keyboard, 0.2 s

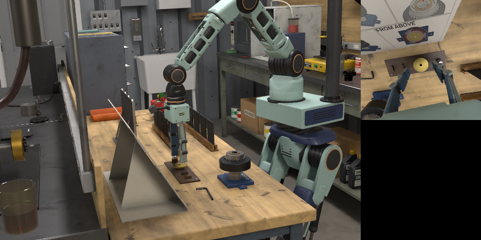R -31 517 1570, 0 100 0, -37 0 93, 72. Base. Camera 1419, -1 24 97, 100 5 0

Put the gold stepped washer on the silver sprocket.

> f15 s1
